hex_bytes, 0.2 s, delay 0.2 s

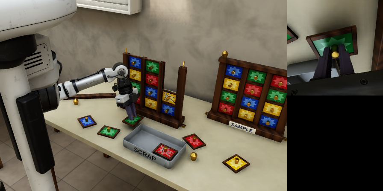R -38 647 960, 24 96 -15, 56 -1 83, 14. Base. Camera 697, 1 49 87, 100 -2 0

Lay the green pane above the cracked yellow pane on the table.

82180085A8088147F3B73800800800
